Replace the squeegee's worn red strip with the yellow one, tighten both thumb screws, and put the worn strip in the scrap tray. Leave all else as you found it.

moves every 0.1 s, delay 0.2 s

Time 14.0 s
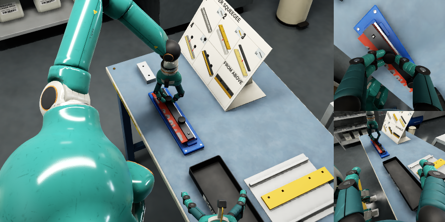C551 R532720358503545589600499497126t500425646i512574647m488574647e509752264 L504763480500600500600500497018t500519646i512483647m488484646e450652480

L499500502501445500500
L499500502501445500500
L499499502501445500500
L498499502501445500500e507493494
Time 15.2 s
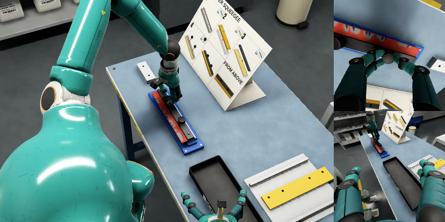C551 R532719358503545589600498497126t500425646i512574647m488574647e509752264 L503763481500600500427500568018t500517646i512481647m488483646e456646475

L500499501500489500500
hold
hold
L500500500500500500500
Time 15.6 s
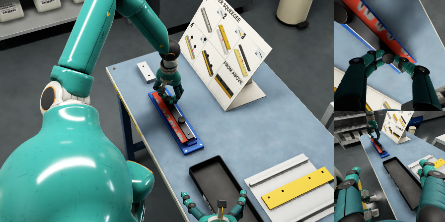C551 R532720358503545589600498497126t500425646i512574647m488574647e509752264 L503763480500600500406500535018t500518646i512482647m488483646e461643471

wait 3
L500499501500502500500t500492497i500510497m500507498
L500499501500503500500t500496499i500504499m500503499
L500499501501504500500t500501500i500499500m500499500
L500500501501510500500t500502500i500498500m500498500
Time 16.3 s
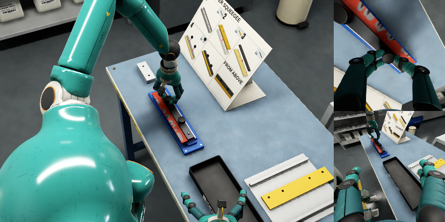C551 R532720358503545589600499497126t500425646i512574647m488574647e509752264 L503763481500600500407500537019t500518646i512481648m488483646e461643471

L500500500500528500500t500503500i500497500m500497500e484510513
L500500500499546501500t500504500i500497500m500496500
L500501500499554501500
L501500500499556500500
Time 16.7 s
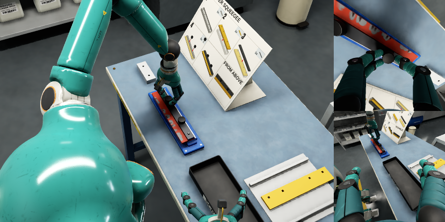C551 R532720358503545589600499497126t500425646i512574647m488574647e509752264 L503763481500600500430499571026t500521646i512478648m488479647e455647475

L502500499499556500500
L501500499500556500500i500500499
L501500499500556500500
L500500499499556500500i500501499
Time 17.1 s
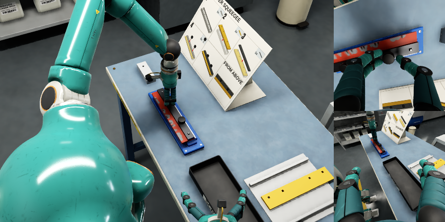C551 R532720358503545589600498497126t500425646i512574647m488574647e509752264 L503763481500600500508500600029t500523646i512477648m488478647e450651479

L500500500499556501500
L500500500500556501500
L500500499500556500500
L501500499499556500500
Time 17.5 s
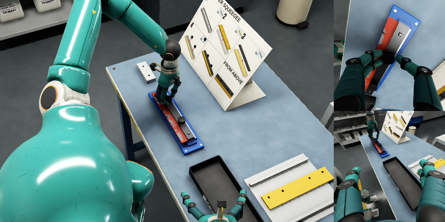C551 R532720358503545589600499497126t500425646i512574647m488574647e509752264 L503763481500600501581500559029t500523646i512477647m488478647e448654481

L500501499499556501500
L499500499499556500500
L500500499499556500500
L499500500500556500500
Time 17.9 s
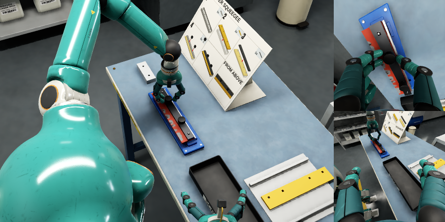C551 R532720358503545589600499497126t500425646i512574647m488574647e509752264 L503763480500600500599500489029t500523646i512477647m488478647e447655482

L499500500500556500500
L500500500499556500500
L500500500499556501500
L499500500500556501500
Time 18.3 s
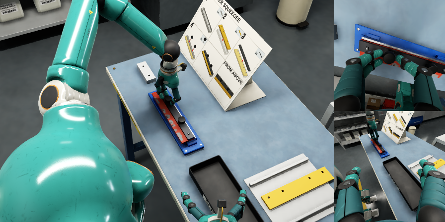C551 R532720358503545589600498497126t500425646i512574647m488574647e509752264 L503763480500600500556500417029t500523646i512477647m488478647e445657483

L500500500500556500500
L500500500499556500500e496504501
L500500501499556501500
L500500501499556501500
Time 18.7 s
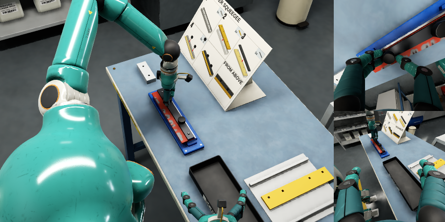C551 R532720358503545589600499497126t500425646i512574647m488574647e509752264 L503763480500600500464500407029t500523646i512477647m488478647e444658483

L500500500499557500500
L499500500499552500500
L500500501500532500500
L500500501500511500500
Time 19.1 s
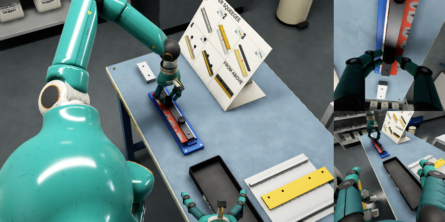C551 R532719358503545589600498497126t500425646i512574647m488574647e510752264 L503763480500600500407500464029t500523646i512477647m488478647e444659484

L500500500
hold
Lt500495500i500504500m500504500
L500500500500499500500t500494500i500505500m500505500
L500500500500498500500t500494500i500505500m500505500
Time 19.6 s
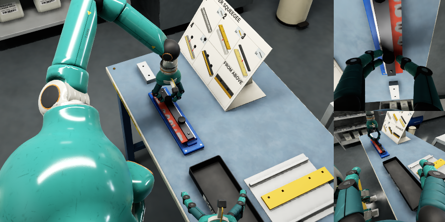C551 R532720358503545589600498497126t500425646i512574647m488574647e509752264 L503763481500600500404500473027t500522646i512478647m488478647e444659484

L500500500500497500500t500499500i500501500m500505500
L500500500500495500500m500505500
L500500500500490500500t500495498i500503499m500502499
L500500500500483500500t500490497i500506498m500504498
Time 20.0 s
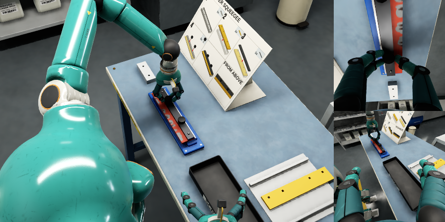C551 R532720358503545589600498497126t500425646i512574647m488574647e509752264 L503763481500600500405500468021t500520646i512480647m488483647e444659484

L500500499501468500500t500489496i500507498m500505498
L500500499501453500500
L501500500500447499500i500507498
L501500500500445499500e500498500
